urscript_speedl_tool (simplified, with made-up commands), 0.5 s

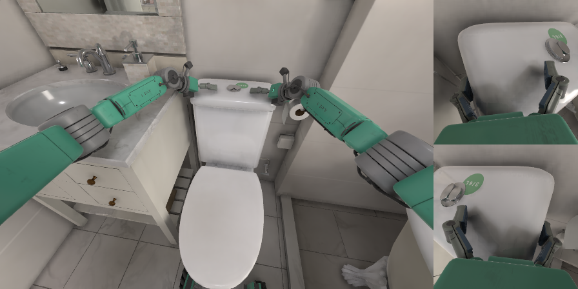R 209 390 692, -38 54 75, 88 45 13, 116. L -56 388 733, 59 54 60, 81 -44 -39, 116. Base. Camera 1218, 0 71 70, 100 0 0

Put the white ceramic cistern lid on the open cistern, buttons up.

right: speedl(in_tool([0.010, 0.031, -0.021, 0.00, 0.00, 0.00]), a=5)
right: rq_move(0)
left: speedl(in_tool([0.010, -0.031, -0.023, 0.00, 0.00, 0.00]), a=5)
left: rq_move(0)
set_base([-0.001, 0.000, 0.000])
